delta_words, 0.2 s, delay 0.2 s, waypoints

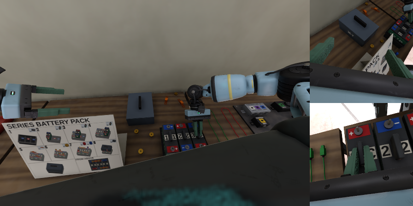R 218 495 230, 7 70 -71, -100 0 -9, 12. L -340 280 257, 64 57 51, 62 1 -79, 110. Base. Camera 615, 0 75 66, 100 0 0

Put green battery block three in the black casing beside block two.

R left 2 away 2 tipleft 1 close 12 L left 1 B499500500
